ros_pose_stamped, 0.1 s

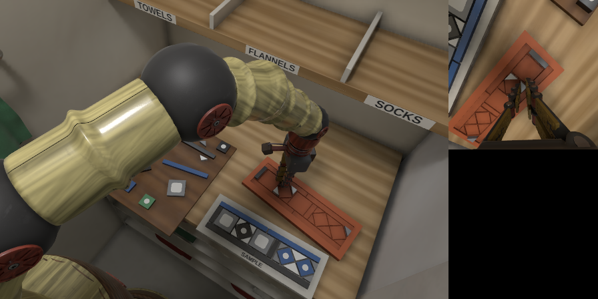R 677 -242 37, 0 1 -100, 83 55 0, 10. Base. Camera 193 -290 845, 49 27 -83, 52 -85 3
pose: {position: {x: 0.6767, y: -0.2415, z: 0.0368}, orientation: {x: -0.472, y: -0.882, z: -0.003, w: 0.004}}
gripper: {position: 0.0103}
base: {forward: 0.0000, left: 0.0000, turn_left: 0.000}

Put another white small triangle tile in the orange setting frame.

pose: {position: {x: 0.6767, y: -0.2420, z: 0.0363}, orientation: {x: -0.472, y: -0.882, z: -0.003, w: 0.004}}
gripper: {position: 0.0164}
